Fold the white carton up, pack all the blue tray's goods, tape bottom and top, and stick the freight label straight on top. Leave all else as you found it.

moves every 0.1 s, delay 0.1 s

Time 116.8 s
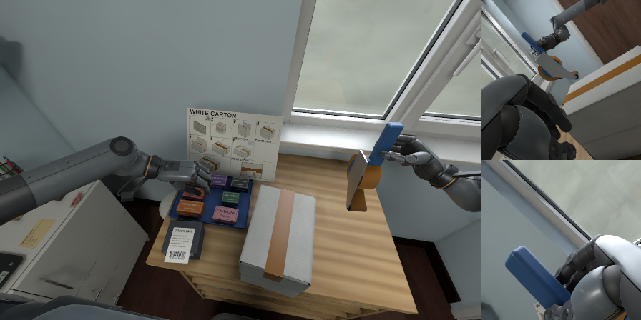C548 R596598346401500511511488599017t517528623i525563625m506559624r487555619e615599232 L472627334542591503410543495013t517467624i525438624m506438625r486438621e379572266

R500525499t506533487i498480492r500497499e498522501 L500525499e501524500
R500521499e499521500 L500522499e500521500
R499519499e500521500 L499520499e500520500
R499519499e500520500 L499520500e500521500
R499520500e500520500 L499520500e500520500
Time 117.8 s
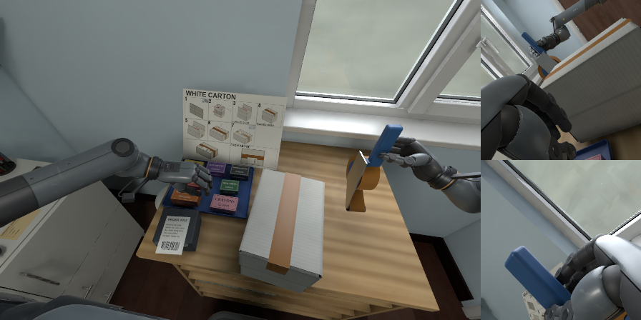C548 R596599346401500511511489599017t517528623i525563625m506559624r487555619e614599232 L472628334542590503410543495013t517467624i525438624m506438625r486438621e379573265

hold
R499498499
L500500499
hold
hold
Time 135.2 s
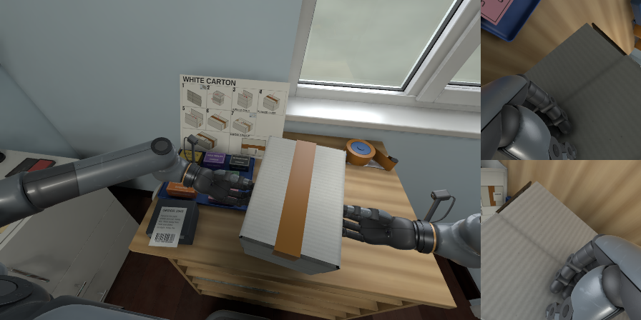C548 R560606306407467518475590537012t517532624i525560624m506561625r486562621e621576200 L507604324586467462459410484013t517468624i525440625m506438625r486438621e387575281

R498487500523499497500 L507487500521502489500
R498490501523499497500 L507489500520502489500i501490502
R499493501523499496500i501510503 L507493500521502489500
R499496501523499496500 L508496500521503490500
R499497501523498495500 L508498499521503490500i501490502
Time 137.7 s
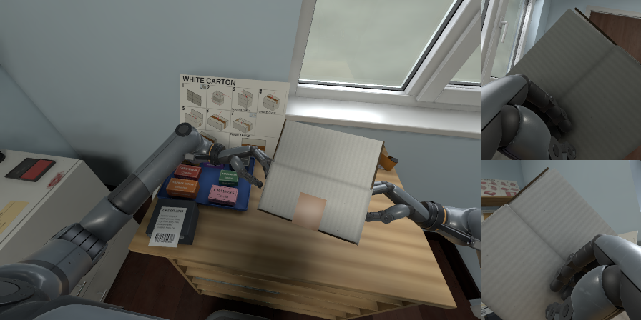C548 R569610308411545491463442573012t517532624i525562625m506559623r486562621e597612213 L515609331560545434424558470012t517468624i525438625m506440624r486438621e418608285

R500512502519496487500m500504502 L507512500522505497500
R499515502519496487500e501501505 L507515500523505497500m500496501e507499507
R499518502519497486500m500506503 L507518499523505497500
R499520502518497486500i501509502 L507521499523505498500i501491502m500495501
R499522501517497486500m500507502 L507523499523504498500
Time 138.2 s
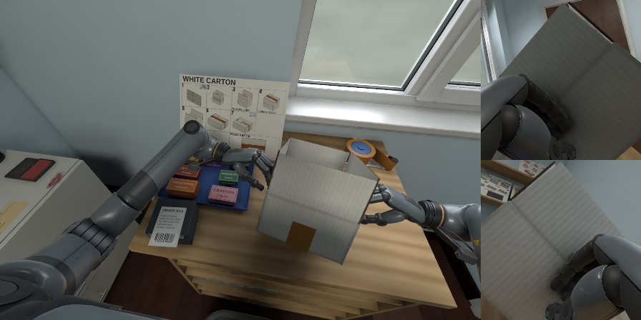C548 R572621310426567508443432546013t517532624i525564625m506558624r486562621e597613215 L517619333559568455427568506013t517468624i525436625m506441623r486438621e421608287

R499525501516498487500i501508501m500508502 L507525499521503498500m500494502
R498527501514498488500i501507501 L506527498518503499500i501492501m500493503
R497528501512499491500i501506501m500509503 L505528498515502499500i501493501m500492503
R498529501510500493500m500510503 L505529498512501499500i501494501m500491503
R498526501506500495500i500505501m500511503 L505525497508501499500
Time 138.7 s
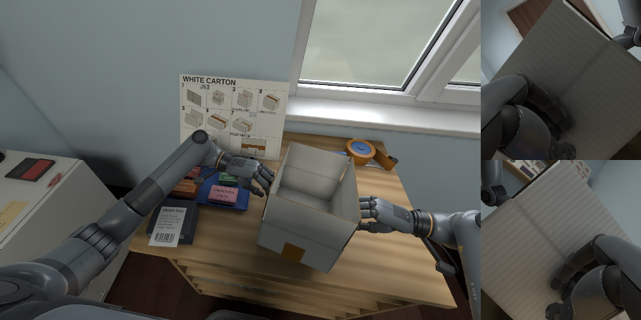C548 R573634310438575523432434531013t517532624i525565625m506558624r486562621e593615213 L518633334560576473429565525013t517468624i525435626m506441624r486438621e424611284

R497520501503499496500i500504500m500511503 L504520498505501500500i500496501m500490503
R500513500i500503500m500511503 L501513499
R503507498501499499500i500502500m500511503 L497508500i500497500m500489503
R508504496i500498500m500510503 L492505502i500499500
R512501495i500495499 L488502504i500504499
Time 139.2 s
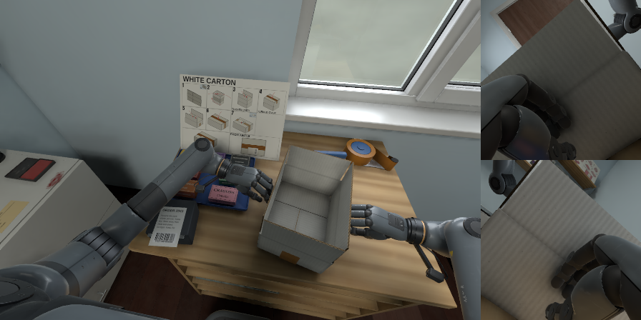C548 R576641310440576525430435528019t517532624i525567625m506568626r486562621e592616213 L517639335560576476429565528019t517468624i525432626m506432626r486438621e424611284

R511499496i500495499m500498500 L489499505i500505499m500502500
R507499497m500493498 L492499503i500505499m500506499
Ri500498500m500492498 Lm500507498
Rm500495498
L500500500
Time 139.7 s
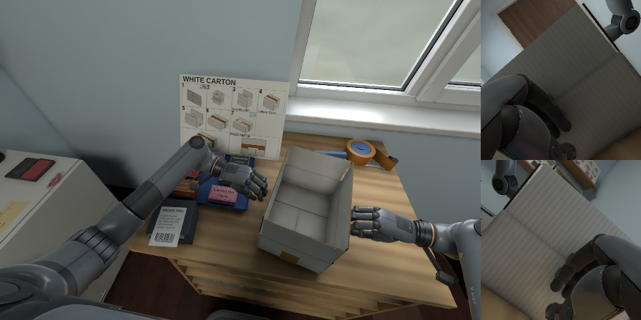C548 R579640308440576524429435528014t517532624i525562625m506562625r486562621e593615212 L513639337559577476429564529014t517468624i525438625m506438625r486438621e423611284

hold
R500498500 L500498500
R500491500499500498500 L500491500501500502500
R501480500498500495500 L500480501502500504500e491492506
R501462500497500492500 L500463502503500508500e487485512
R500447500495500489500 L500448502505501511500e486480517
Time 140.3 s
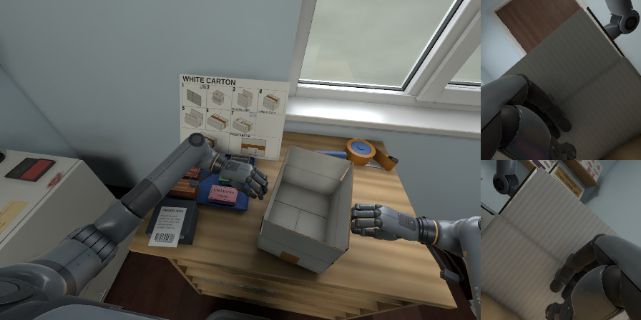C548 R580631309446581522425441530013t517532624i525561625m506562624r486562621e597613211 L513630337554581478425558530013t517468624i525438625m506438625r486438621e419607286

R499440500494500487500 L501440502506501513500e489475522
R497440501495500487500 L505440501505500513500e494472526
R487448506495500487500 L515447496505500513500e503473528
R475459511494500488500 L526458491505500513500
R462471516495500488500 L539471485505500512500
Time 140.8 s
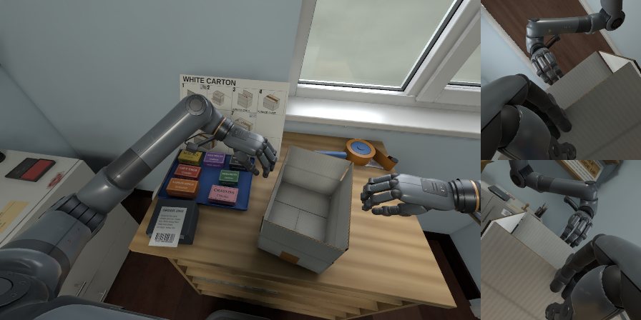C548 R577605310466593514414463535013t517532624i525561625m506562624r486562621e611602219 L517604337534593486414537535013t517468624i525438625m506438625r486438621e419594301

R455482519496500490500 L545482482505500511500
R462489516497500493500 L538489484504500508500
R475494510498501495500 L525494489502500505500
R488497504 L512498494
L503499498
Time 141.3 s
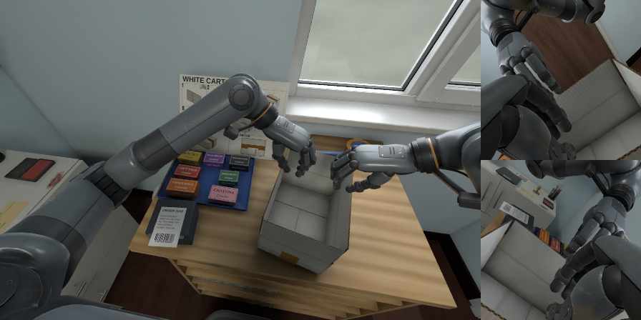C548 R559597317481598508410480537013t517532624i525561625m506562624r486562621e616595233 L534596329519598492409520537013t517468624i525438625m506438625r486438621e431587309

R499500500
hold
R500501500
R500504500 L500504500
R500509500 L500509500
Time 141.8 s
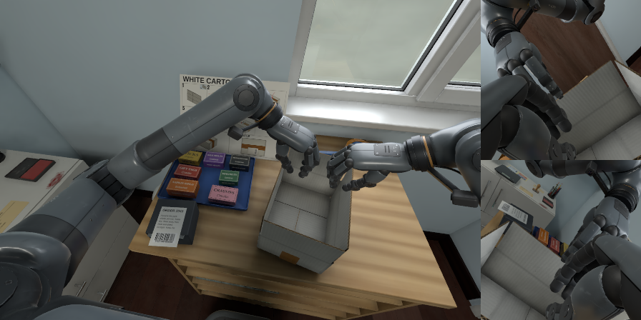C548 R559597318481598508410479538013t517532624i525561625m506562624r486562621e616596233 L535596329519598492409521537013t517468624i525438625m506438625r486438621e430588309

R500517500 L500518500
R500524501 L500525500
R502527501 L497527501500501499500
R506524498501500501500 L493524503
R515515494502500504500 L485515507499500496500
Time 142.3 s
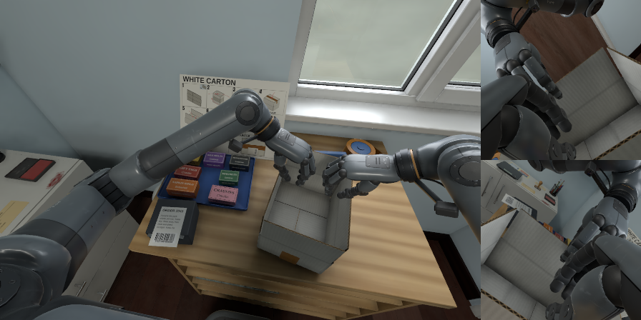C548 R560609318480598508410479537013t517532624i525561625m506562624r486562621e613599227 L534608330520598492410522538013t517468624i525438625m506438625r486438621e429592305

R524506490503500506500 L477507510498500494500
R529505488503500507500t500498500 L471505512497500493500t500502500
R530508488503500508500t500496501 L469508513496500492500t500504500
R530513489503500508500t500494501 L470513513496499492500t500506501
R528518489503500508500t499493501 L472519512496499492500t500508501
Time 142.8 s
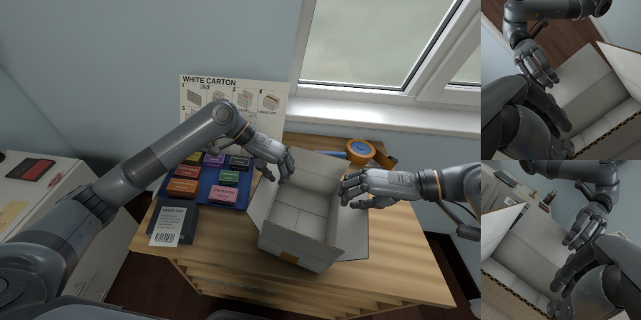C548 R574614312467593514414464536009t517536623i525561625m506562624r486562621e609603215 L520613336533593487414536536009t517463622i525438625m506438625r486438621e419597298

R523523491503500508500t499492501 L476524511496500492500t500508502
R519526493503500507500t499491501 L480526509497500493500t500509502
R514524496502500506500t499489502 L486524506497500494500t499511502
R509516498501500504500t499487503 L491517504498500496500t499513503
R503500499499500499500t498486503 L497501502500500501500t499514503
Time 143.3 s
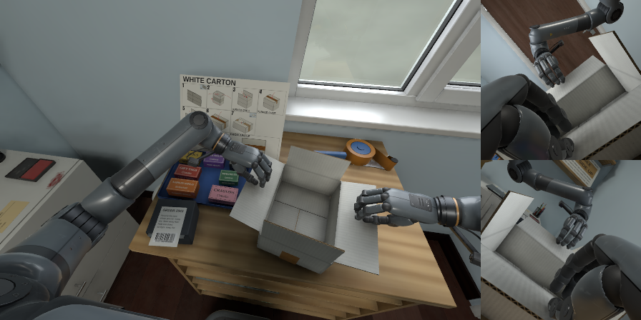C548 R581624309456588519419452534008t518538622i525561625m506562624r486562621e604607211 L512623339544588482419548534008t518463622i525438625m506438625r486438621e417602292

R498482501498500495500t498486503 L503482500502500505500t498514503
R493465503497499494500t498488502 L508465498503500507500
R490454504497500493500 L510455497503500507500
R493450504497502493500t499495501 L509451497502500507500
R499451504497504494500t500499501 L504453498502499507500t500501500
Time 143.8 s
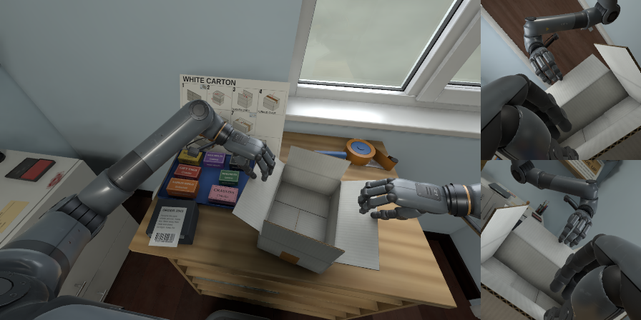C548 R579609310465592515415461536022t516524625i525561625m506562624r486562621e611600215 L515608338536592485415539535021t516476625i525438625m506438625r486438621e417595299

R513456503496508494500t501506499 L495459501503498507500t501494499
R527460502495513493500t501508499 L486467505503497508500t501492499e491475512
R538464501495517492500t501507499 L479473509503496509500e488476508
R542470500495518492500t501504499 L476479510503496509500t500496499
R534478500496514494500 L480485508503497507500
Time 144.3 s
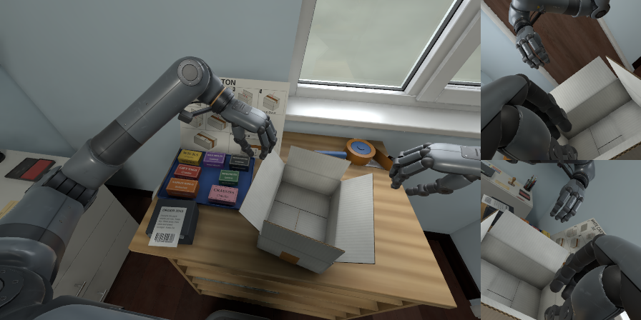C548 R595585311483598513423478560015t517531624i525561625m506562624r486562621e620589217 L507588341520598493407521531015t517469624i525438625m506438625r486438621e413582304

R521487500498508497500 L488491505502498504500
R510494501499504498500 L495495503
hold
R500500500 L499500500
hold
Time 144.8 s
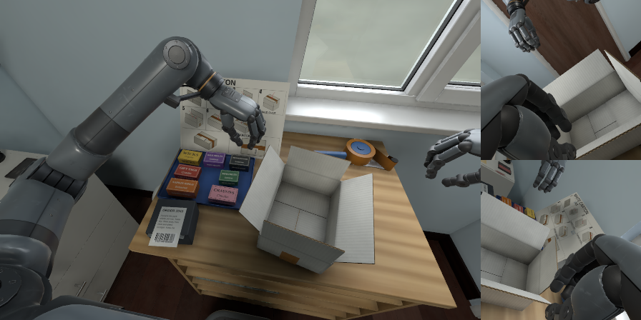C548 R601582311487598512428483567014t517532623i525561625m506562624r486562621e621586217 L503585343517598495406518530014t517468623i525438625m506438625r486438621e411580305

hold
hold
Lt500502500i500496500
Lt499517503i502478501m500488502r500495501
Lt499543499i505454495m500464500r498481502
Lt500556489i506443484m500446491r496453495
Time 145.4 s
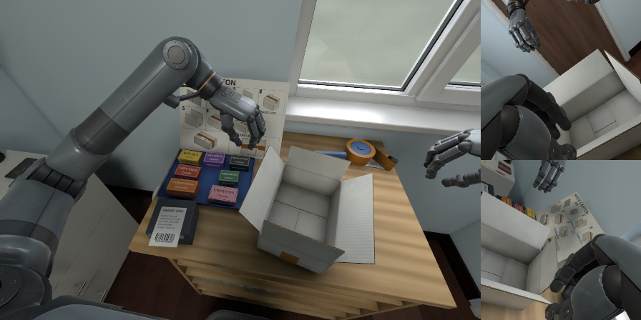C548 R601582311487598512427483567014t517532623i525561625m506562624r486562621e621586217 L503586343517598495406518530033t516477626i526425626m506431626r486436622e411580305

Lt501550481i504459484m500446482r495445487
Lt501531483r495454483
Lt501514490i501490493
Lm500494496r499490493
Lr500496496
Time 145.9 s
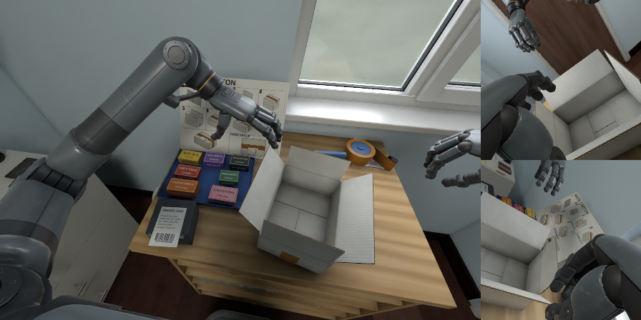C548 R601582311487598512427483567014t517532623i525561625m506562624r486562621e621586217 L503586343517598495406518530096t517536607i531373608m506371609r480372607e411580305

R500501500 L500501500t500501499
R500506500e500506499 L500507500e500506500
R500515500e500514499 L500515500e500514500
R500522500e500520498 L500522500e499520500
R500525500e499523498 L500524500e499522499
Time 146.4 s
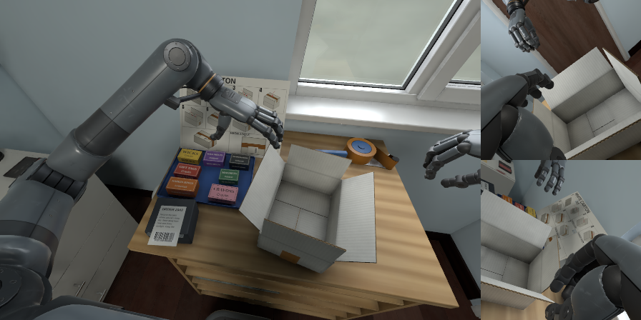C548 R601582311487598512427483567014t517532623i525561625m506562624r486562621e621587217 L503586343517598495406518530096t517536607i532371607m506369608r480370604e411582305

R500523500e499522499 L500523500e500522499
R500520500e500520500 L500520500e501520500
R500514500e502517502 L500514500e501517502
Re502510502 Le501510502
hold
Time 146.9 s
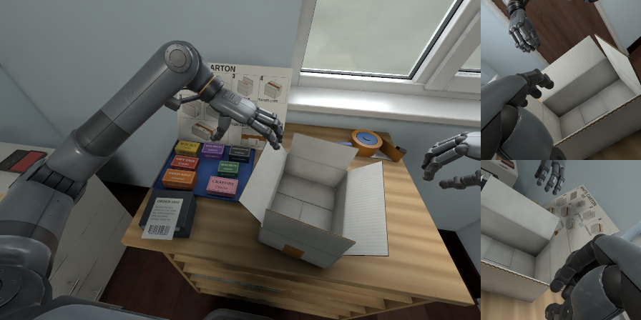C548 R601582311487598512427483567014t517532623i525561625m506562624r486562621e621586217 L503586343517598495406518530096t517536607i532371607m506369608r480370604e411580305

hold
hold
hold
L493500500500499501500t500497501i500503502m500504503r500503503
L483498501500498502500t500494506i499508507m500510508r501508508
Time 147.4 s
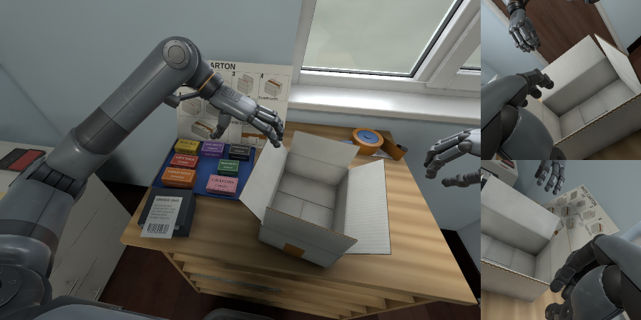C548 R601582311487598512427483567014t517532623i525561625m506562624r486562621e621585217 L503585343517598495406518530096t517536607i532371607m506369608r480370604e411580304

L468496501501496503500t500488509i499511509m500513510r501511509
L455494501501495505500t500488508i499511509m500512509r501512509
L448494502501494506500t500491506i500504504m500500499r501506504
L447496503501494506500t499494504i500502501m500500499r500504503
L451503503501495505500t499506498i500503502m500503502
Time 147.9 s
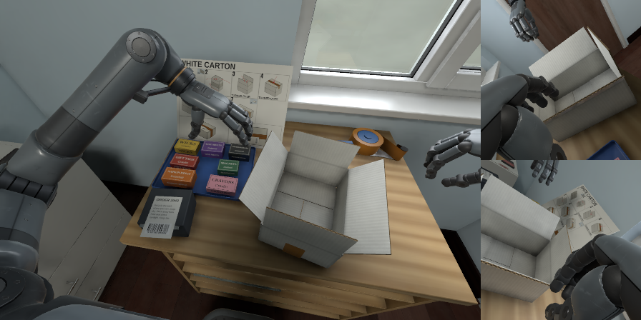C548 R601582311487598512427483567014t517532623i525561625m506562624r486562621e622585217 L482583344510600498403510521096t517523617i530382617m506381617r481383615e397576295

L456510504500496504500t500503498i499505503m500504503r500503502
L462519505500497503500t500502498m500504503
L467528507500498503500t500498500m500503502r500502501
L474536507t500496501
R500500500 L479541507t500494503i500504502
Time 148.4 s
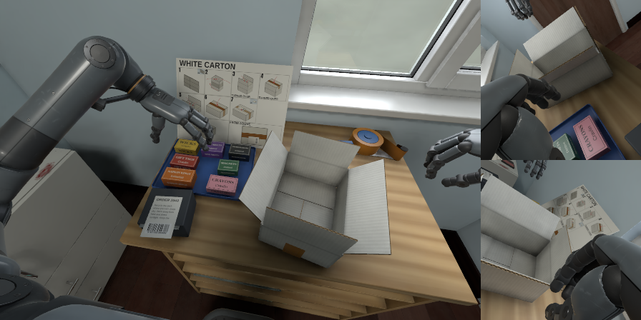C548 R601582311487598512427483567014t517532623i525561625m506562624r486562621e622585217 L459595347504600499401504515096t517523617i530387620m506386621r481386617e389577284

L481542508t500484506i499510504m500504501
L484538507t500498501i500501500m500501500
L488528504t500503499i500496498m500499500
L492518503
L497508501
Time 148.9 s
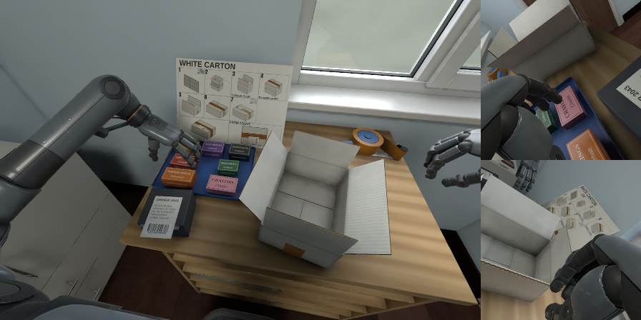C548 R601582311487598512427483567014t517532623i525561625m506562624r486562621e622585217 L451612350503600499401504516096t517518619i530389620m506387621r481386617e389582279

hold
hold
hold
L500504500
L500509500500499500500
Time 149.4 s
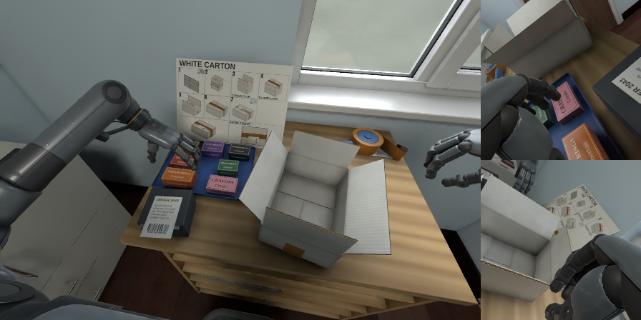C548 R601582311487598512427483567014t517532623i525561625m506562624r486562621e621585217 L451614350503600499401503516096t517520619i530387620m506386621r481386617e389582279

L500517500e499502497
L499524500
L499527500
L500526499
L500523499
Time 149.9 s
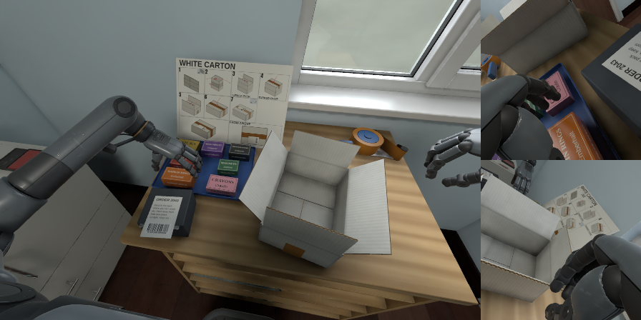C548 R601581311487598512427483567014t517532623i525561625m506562624r486562621e622585217 L451626350503600499401503515096t517520619i530387620m506386621r481386617e390585277

L500518499
L500512500
L500507500
hold
hold
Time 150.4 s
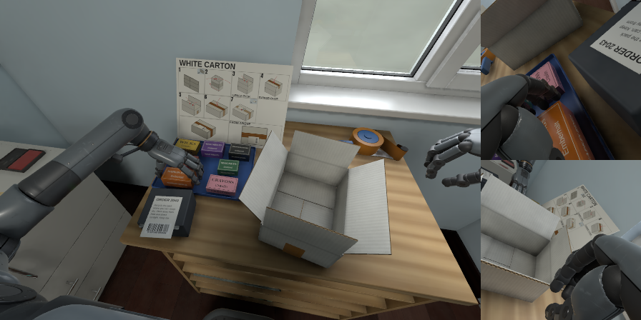C548 R601581311487598512427483567014t517532623i525561625m506562624r486562621e621585217 L451632350503600499401503515096t517520619i530387620m506386621r481386617e391588277

Lt500495503i500503502m500503502r500502502
Lt500490504i499508504m500509503r501508504
Lt500486505i499512505m500512503r501512503
Lt500498501i499512503m500512502r501513502
Lt500513495i500499500m500510501r501511501
Lt500494502i500499500m500501501r500501500
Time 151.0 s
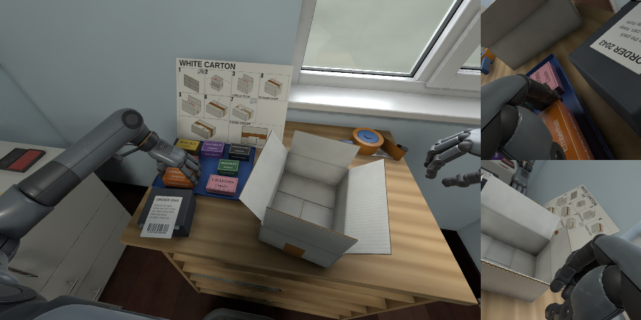C548 R601581311487598512427483567014t517532623i525561625m506562624r486562621e621585217 L451632350503600499401503515096t517516621i529397624m506398624r483399621e391588277

Lt500488504i500499500r500499500
Lt500483506i500504502m500499500r500499500
Li500505502r500501500
Lr500501500
Lt501490504i500505502m500502500
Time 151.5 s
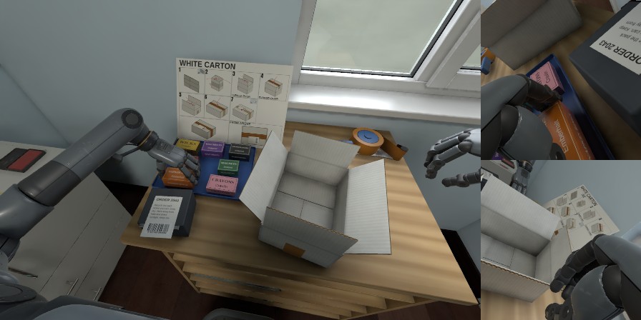C548 R601581311487598512427483567014t517532623i525561625m506562624r486562621e621585217 L451631350503600499401503515096t517515621i529393623m506397625r482398621e390587277

hold
hold
L500496500
L500488500
L502474500
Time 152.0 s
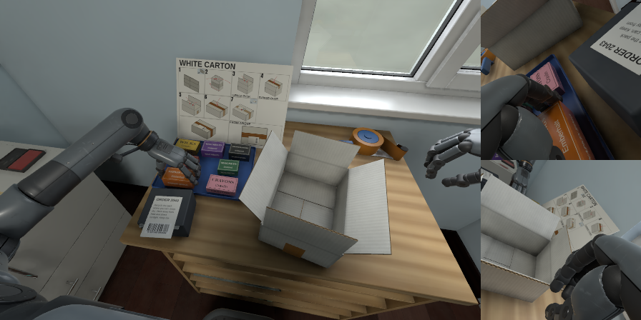C548 R601582311487598512427483567014t517532623i525561625m506562624r486562621e621585217 L451630350503600499401503515096t517512622i529393623m506397625r482398620e390587277

L504461499t499491503i500505502m500503500r500503501
L507449497
L510442496t499489503i500506502
L512440496t500487503i500507502m500504500r500502501
L513442495
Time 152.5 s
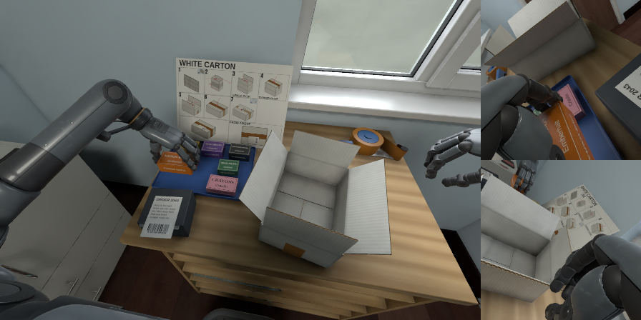C548 R601581311487598512427483567014t517532623i525561625m506562624r486562621e622585217 L454605349503600500401503515096t516513622i529394623m506397625r482398621e389579281

L518448492t500485503i500508502m500505500
L525457489499501500500
L533467486499503500500t500485504i500508503m500506501
L540477483498504500500t500484504i500508503
L547488479498504500500
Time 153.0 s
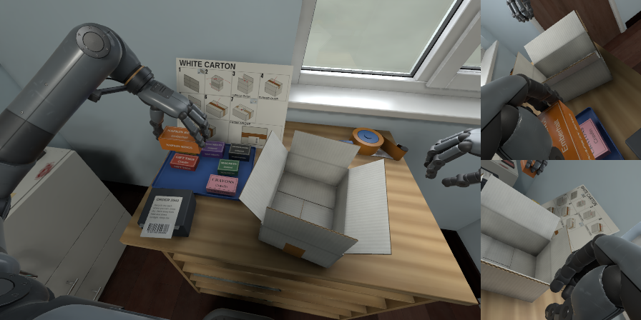C548 R601581311487598512427483567014t517532623i525561625m506562624r486562621e622585217 L468582343503600499402503517096t516511622i529394623m506397625r482397621e393573291

L553495476498504500500t501480504i499511503m500507500e520500522
L556499475498505500500e523501523
L557500474498505500500t501477504i499512503
L558500474498505500500
L557500474498505500500t502475504i499512503m500507500r500503500
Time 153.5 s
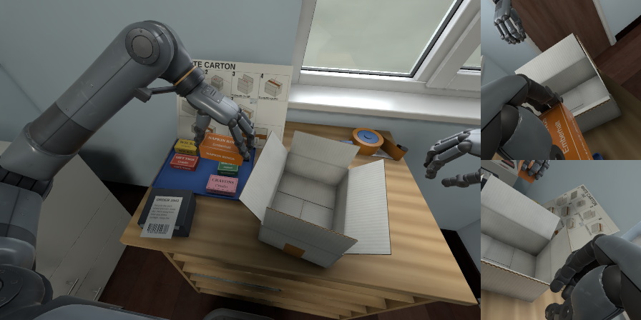C548 R601582311487598512427483567014t517532623i525561625m506562624r486562621e621585217 L500580328500600494404502527096t516511622i529395624m506398625r482398621e407574305

L557500475498505500500t502475504i499513503
L557500475499505499500t502474505i499514504
L554503476499504499500t502473505i499514504m500508501r500504501
L549507478498504499500
L541514481498504499500
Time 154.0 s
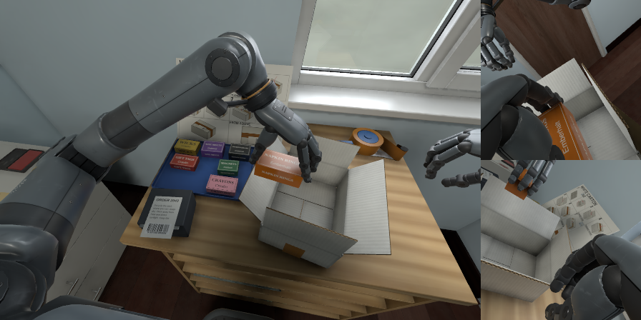C548 R601582311487598512427483567014t517532623i525561625m506562624r486562621e621585217 L529582315499599490406502535096t516512622i529395624m506398625r482398621e430574316

L533522485499503499500
L523532490
L514539494500501499500
L507547497
L502552500
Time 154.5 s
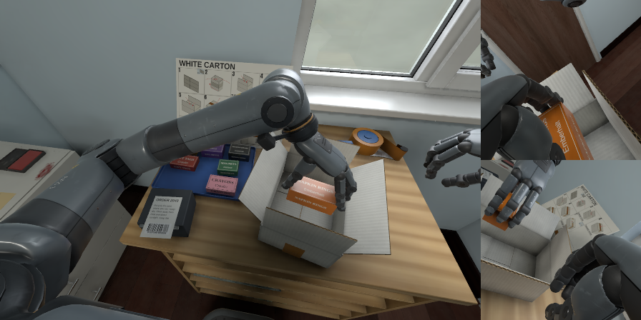C548 R601582311487598512427483567014t517532623i525561625m506562624r486562621e621585217 L541597310498599489408503539096t516512622i529395624m506398625r482398621e437581314

L500552500t503471505i499514503m500508500r499503501
L499549499
L499543499
L499534500
L500524500
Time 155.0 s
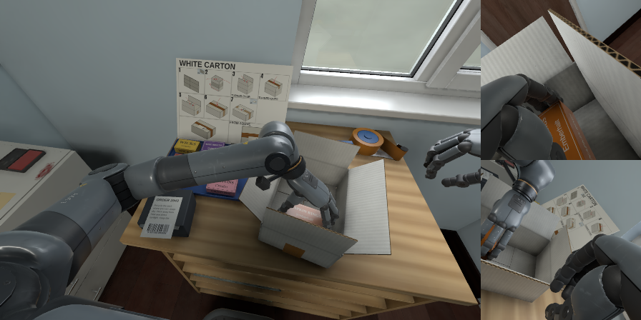C548 R601582311487598512427483567014t517532623i525561625m506562624r486562621e621585217 L541623310499599489408503539096t518510623i529395624m506397624r482398621e434591308

L500517500
L500511500t500473504i499514504m500510501r499504501
L499506500
hold
Lt500474504i499517504r499504501
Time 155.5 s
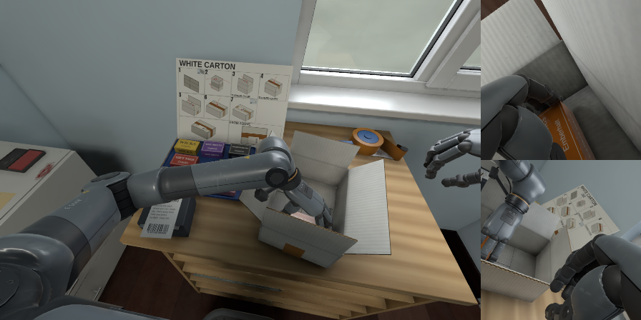C548 R601582311487598512427483567014t517532623i525561625m506562624r486562621e621585217 L541630310499599489408503539096t517510623i529394623m506397624r482397621e434593307

hold
hold
L500501500t501481503i500511503m500507500r499503501
Lt500494502i500503501m500503500r500501500
Lt500501500i500499500m500499500r500499500
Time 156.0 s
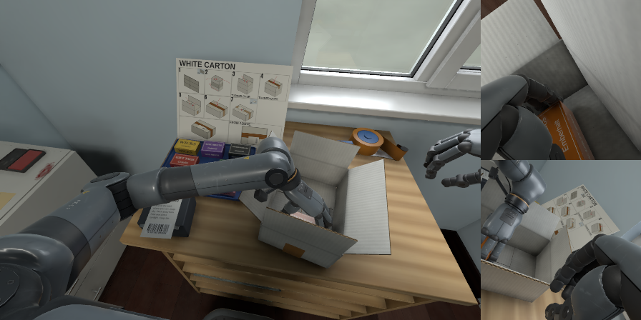C548 R601582311487598512427483567014t517532623i525561625m506562624r486562621e621585217 L541630310499599489408503539096t516511623i529394624m506397624r482397621e434593307

Lt500501500i500498499m500499500
Lt500499500i500498499m500498500r500498500
Lt501500500i500498498m500498500r500497500
Lt500504499i501495497m500494499r499494498
Lt500507496i501494496m500493497r499494497
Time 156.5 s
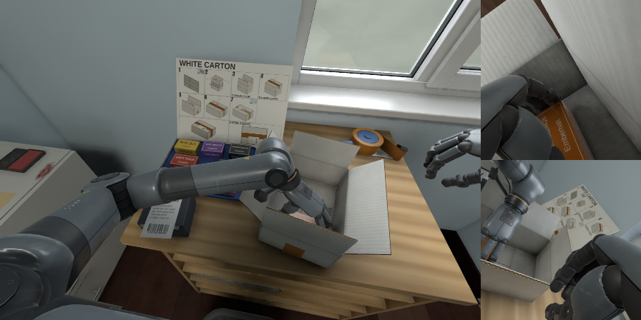C548 R601582311487598512427483567014t517532623i525561625m506562624r486562621e621585217 L541630310499599489408503538096t517516621i530389621m506391624r482391620e434593307

Lt500505497i500496498m500495498
Lt501501499i500500501
Li500502502
Lt500499500
hold
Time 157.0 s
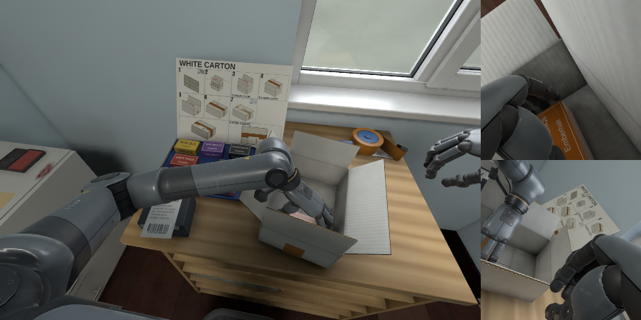C548 R601582311487598512427483567014t517532623i525561625m506562624r486562621e621585217 L541630310499599489408503538096t517518620i530388621m506388622r482388618e434593307

hold
L500498500
L500492500
L500483500
L500469500
L500456500
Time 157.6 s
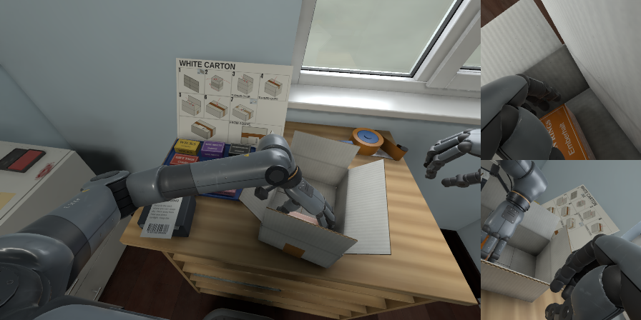C548 R601582311487598512427483567014t517532623i525561625m506562624r486562621e621585217 L541625310499599489408503538096t517518619i530389621m506388622r482388618e434590309

L500447501
L500441501
L496443503
L491449506500499500500t500499500i500502501r500501501
L483459511500498500500t500496501i500504501m500501500
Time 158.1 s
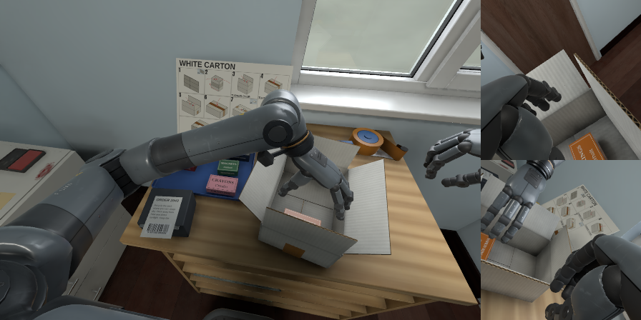C548 R601582311487598512427483567014t517532623i525561625m506562624r486562621e621585217 L539593311499599490407503538096t517517619i530389621m506388622r482388618e436579315

L474468516501497500500t500499501i500501501m500501501
L465478522502496500500t500498501i500502501
L457487527502495500500t500495501i500504501m500502500
L452493531502494499500t500501500i500500499m500501500
L450497532503494499500i500496498e460496484
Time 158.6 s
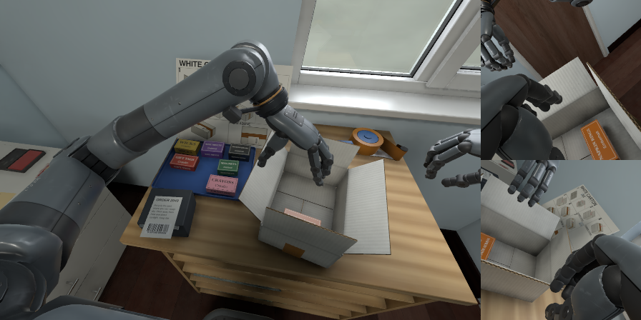C548 R601582311487598512427482567014t517532623i525561625m506562624r486562621e621586217 L522582322501600493405503531096t517513621i529396624m506390623r482389619e421575312

L449499532503494500500
L450500532502494500500
L455506529502495500500
L462514524502496500500
L471524518502497500500
